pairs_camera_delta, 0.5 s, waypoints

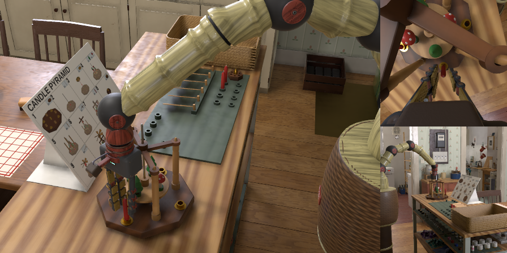R -162 194 1147, -1 82 58, 79 36 -49, 29. Base. Camera 907, 2 -82 -57

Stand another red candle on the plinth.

position x=+0 y=-10 z=-7 rotation rx=+0.0 ry=-0.5 rz=+0.2 | base forward=+0 left=+0 turn_left=+0.1
